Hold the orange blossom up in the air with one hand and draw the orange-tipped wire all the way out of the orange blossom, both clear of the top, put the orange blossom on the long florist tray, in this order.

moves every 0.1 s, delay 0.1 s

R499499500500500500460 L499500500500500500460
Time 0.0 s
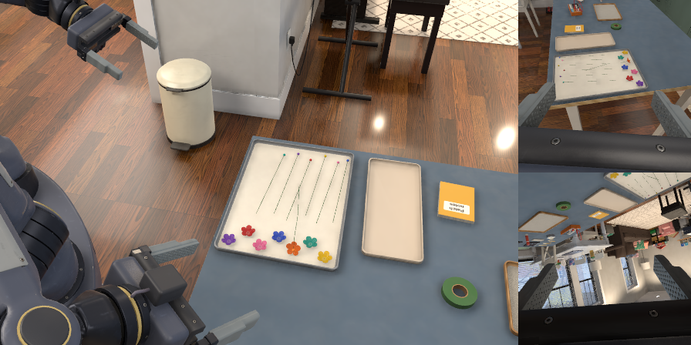C543 R493629338564546562436487576110e408578360 L443632471582542462456505410110e322583480

R500501503497498499460 L501501499500500500460
R502505507491495496460 L503503497500500500460
R505509513483491493500 L507506494
R506513518476487491460 L510510491500500501500
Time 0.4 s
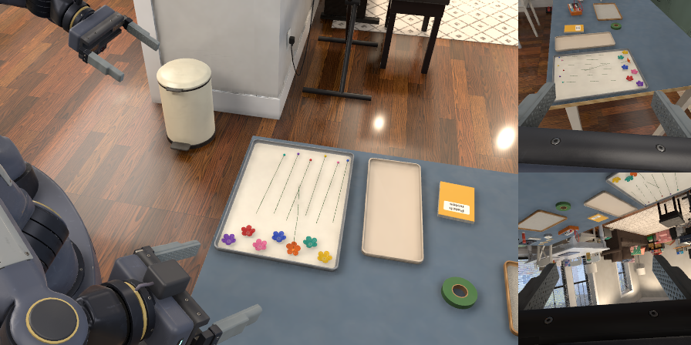C543 R494631341562550560431500572093e406578360 L444634470582542462456505410096e324582481

R507515521472484489460 L512512488500501501460
R508516522471482488460 L514513487500501501460
R508518524469480489460 L515514487500500501460
R508517523470479490466 L515514487501500501461
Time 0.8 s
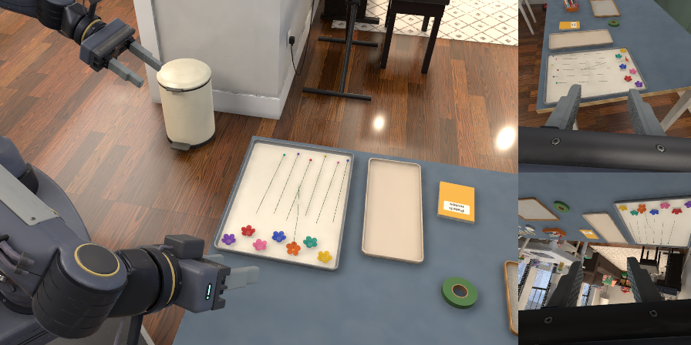C543 R497638351557564551418538544035e400578360 L450639465581544461455504411038e332581483

R508517524470477491500 L514514486501500501500
R508517524471476492500 L514514486500500501500
R508517523473476493500 L514514487500500501500
R508517523473475494500 L515513486500501501500
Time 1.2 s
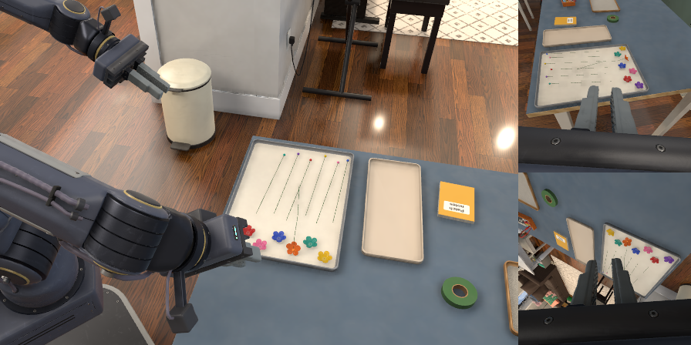C543 R500645360551576541417556500016e399578359 L456645460580545461455504411014e340580485

R508517523474473495500 L515513486500501501500
R508517523475473496500 L514513487500500501500
R508517523475472498500 L514514487500500501500
R508517524476470499500 L514514486500500501500
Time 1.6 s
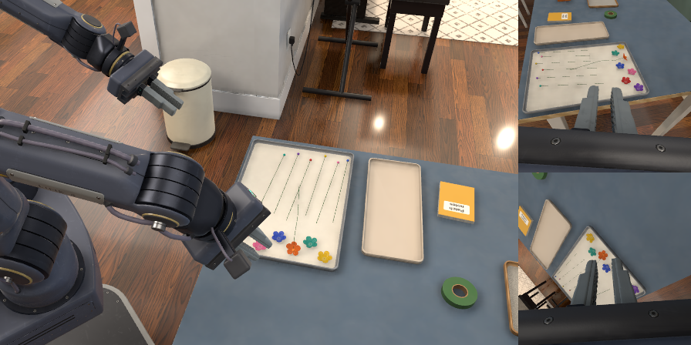C543 R505654371542587526435549442016e406578356 L464652453579547461454503411014e353580486

R508517523477470500500 L514514487500500501500
R508517523478470501500 L514513486501501501500
R508517523479469502500 L514513487501501501500
R508517523480468503500 L514513487500500501500
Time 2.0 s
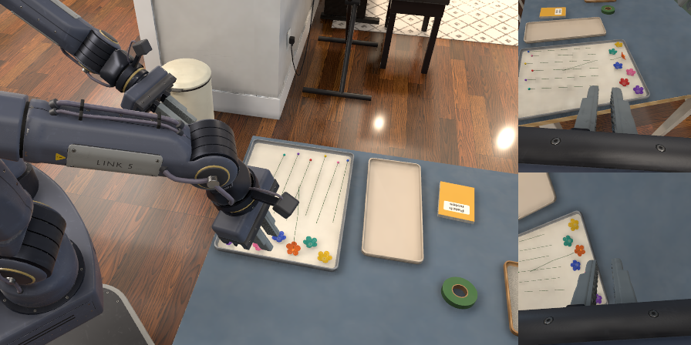C543 R509661381531594513471522407016e419580355 L470658447578549460453503412014e365581486

R507516523481468505500 L514513487500500501500
R507517524481467506500 L514513486500500501500
R508517523483468507500 L514514487500500501500
R508517523484467508500 L513513486500500501500
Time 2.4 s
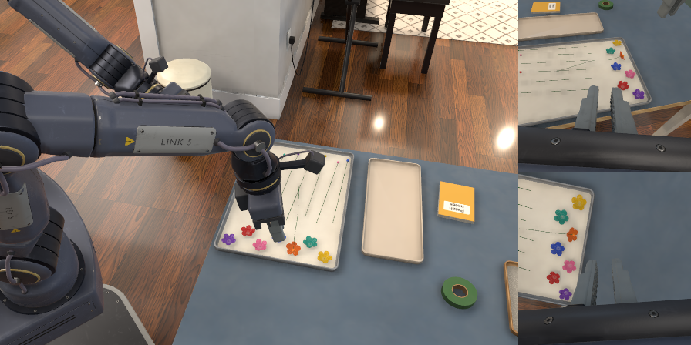C543 R512668390522598500512498401016e432582355 L476663442577550460453502412014e373583483

R508517523485467510500 L513513487500500501500
R507517524486467511500 L514513487500501501500
R507517524487466513500e544523517 L514514486500501501500
R508516523488467513500 L514514487500500501500
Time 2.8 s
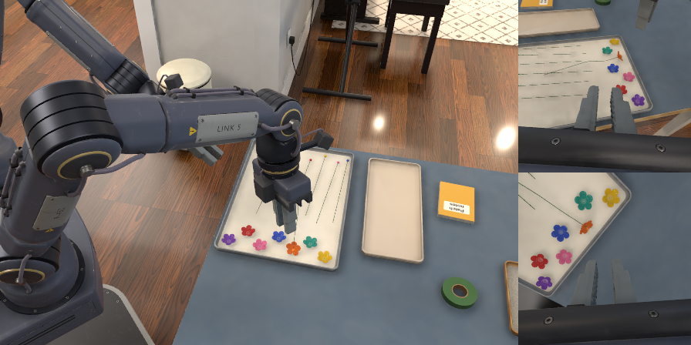C543 R516677401508598485564483425016e455592363 L484670436575552459452501412014e385586477

R508517523490467514500 L514513486501500501500
R507517524491468516500 L513513487
R506518521492471515500 L513513487500500501500
R505520518493475513500 L513513487500500501500
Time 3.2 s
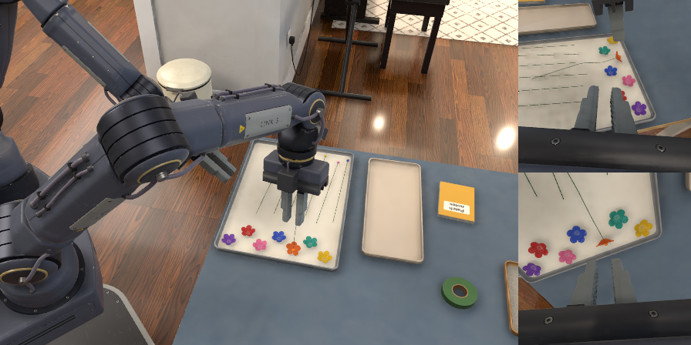C543 R520684411496596472593493464016e470603374 L490677430574553460452501412014e394589470

R503518511495484508500 L511510489500500501500
R501516506498491504500 L508508491
R500510502 L505505494
R499504501500499500500
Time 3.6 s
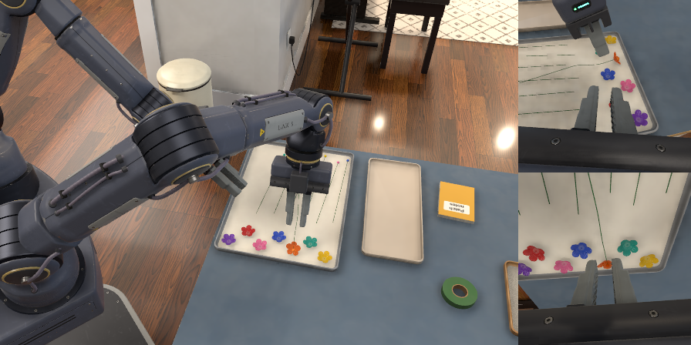C543 R521691414493594467598500481016e475609379 L494681426574554460452500412014e399593467

L499499501500500500500
hold
hold
hold
